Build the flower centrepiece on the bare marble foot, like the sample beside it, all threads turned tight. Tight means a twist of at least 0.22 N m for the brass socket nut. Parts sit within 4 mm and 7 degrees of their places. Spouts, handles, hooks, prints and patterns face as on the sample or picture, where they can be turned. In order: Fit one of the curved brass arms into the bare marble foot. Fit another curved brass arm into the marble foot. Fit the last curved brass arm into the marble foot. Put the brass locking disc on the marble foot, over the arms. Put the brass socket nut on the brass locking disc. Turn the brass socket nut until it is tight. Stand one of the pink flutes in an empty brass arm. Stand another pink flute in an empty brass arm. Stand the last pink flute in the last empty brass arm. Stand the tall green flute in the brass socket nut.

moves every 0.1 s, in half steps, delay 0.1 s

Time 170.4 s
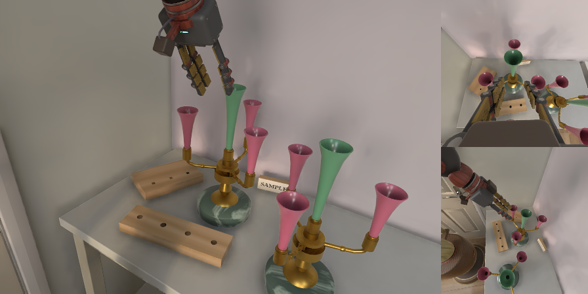C528 R499541400531582548588494453049e431495275

hold
R501498497
hold
hold
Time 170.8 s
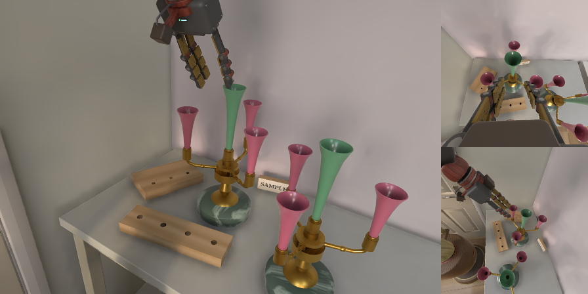C528 R498538399531583547588494453049e431495274

hold
hold
hold
hold
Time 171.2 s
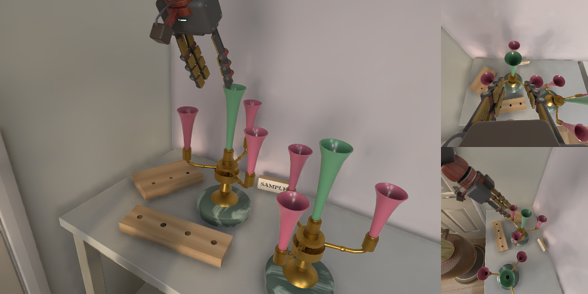C528 R498538399531583547588494453049e431495274

hold
hold
hold
hold
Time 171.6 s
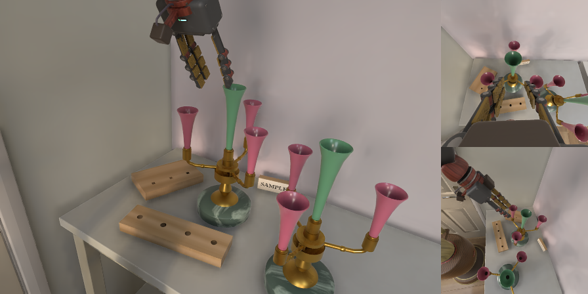C528 R498538399531583547588494453049e431495274

done
